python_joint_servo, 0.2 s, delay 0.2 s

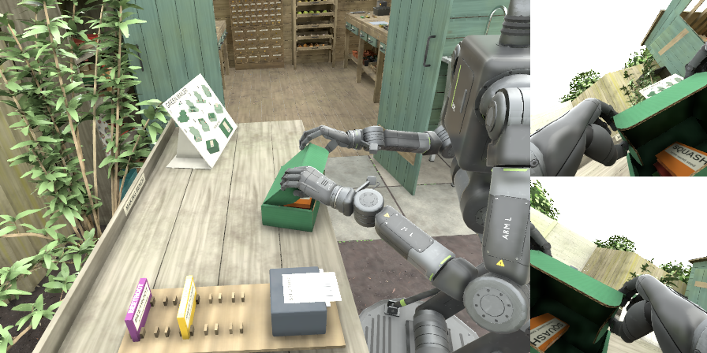R joints -6 22 -24 120 -30 -16 55, 454 -96 1004, 75 36 -55, 56 8 82, 28, tips 14 27 123, 21 70 125, 4 69 125, -13 66 121, -27 68 109. L joints -3 32 -30 120 -47 -22 78, 452 115 1002, 76 -34 -56, -57 8 -82, 28, tips 14 -27 123, 21 -71 125, 4 -68 125, -13 -65 122, -27 -67 109. Torso joints 393. Base. Camera 264 904 1519, 28 -81 -51, -96 -29 -5
right.servo_j([-0.097, 0.391, -0.414, 2.089, -0.518, -0.286, 0.953])
right.gripper.move(0.028)
right.move_thumb(0.014, 0.027, 0.123)
right.move_index(0.021, 0.070, 0.125)
right.move_middle(0.004, 0.069, 0.125)
right.move_ring(-0.013, 0.066, 0.121)
right.move_little(-0.027, 0.068, 0.109)
left.servo_j([-0.047, 0.560, -0.516, 2.102, -0.812, -0.384, 1.369])
left.gripper.move(0.028)
left.move_thumb(0.014, -0.027, 0.123)
left.move_index(0.021, -0.071, 0.125)
left.move_middle(0.004, -0.068, 0.125)
left.move_ring(-0.013, -0.065, 0.122)
left.move_little(-0.027, -0.067, 0.109)
torso.move(0.393)
base.move(0.000, 0.000, 0.000)

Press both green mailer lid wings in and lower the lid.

right.servo_j([-0.181, 0.402, -0.408, 2.103, -0.521, -0.285, 0.948])
right.gripper.move(0.029)
right.move_thumb(0.015, 0.025, 0.125)
right.move_index(0.021, 0.069, 0.125)
right.move_little(-0.027, 0.066, 0.109)
left.servo_j([-0.144, 0.562, -0.496, 2.112, -0.835, -0.367, 1.378])
left.move_thumb(0.016, -0.025, 0.125)
left.move_index(0.021, -0.068, 0.125)
left.move_middle(0.004, -0.067, 0.125)
left.move_ring(-0.013, -0.063, 0.122)
left.move_little(-0.027, -0.065, 0.109)
